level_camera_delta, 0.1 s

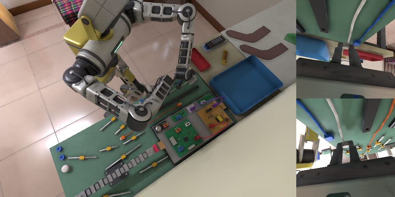R 2 808 276, -56 76 -34, 49 -4 -87, 18. L 322 807 470, 57 75 34, -55 3 84, 18. Base. Camera 1631, 3 93 36, 100 -3 0

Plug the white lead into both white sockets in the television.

R519471493495514482482 L503471489481486505482
